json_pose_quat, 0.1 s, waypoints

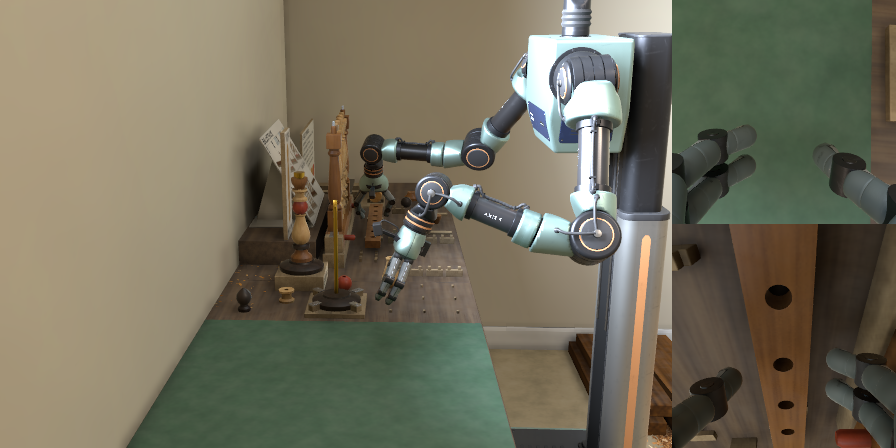R 526 -546 62, 0 -37 -93, 100 0 0, 58, tips 0 -38 146, 12 37 147, -12 37 147. L 480 330 119, 42 1 -91, 3 -100 0, 39, tips 0 29 145, 12 -27 147, -12 -27 147. Base. Camera 461 1866 681, 7 -96 -26, -100 -7 -1
{"right": {"position": [0.526, -0.546, 0.062], "rotation": [0.132, 0.693, 0.696, -0.133], "gripper": 0.058, "thumb": [0.000, -0.038, 0.146], "index": [0.012, 0.037, 0.147], "middle": [-0.012, 0.037, 0.147]}, "left": {"position": [0.480, 0.330, 0.119], "rotation": [0.002, -0.977, -0.017, -0.214], "gripper": 0.039, "thumb": [0.000, 0.029, 0.145], "index": [0.012, -0.027, 0.147], "middle": [-0.012, -0.027, 0.147]}, "base": [0.000, 0.000, 0.000]}

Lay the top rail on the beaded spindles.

{"right": {"position": [0.526, -0.551, 0.051], "rotation": [0.132, 0.697, 0.694, -0.126]}, "left": {"position": [0.480, 0.329, 0.119], "rotation": [0.001, -0.975, -0.016, -0.222], "gripper": 0.038, "thumb": [0.000, 0.028, 0.145]}}
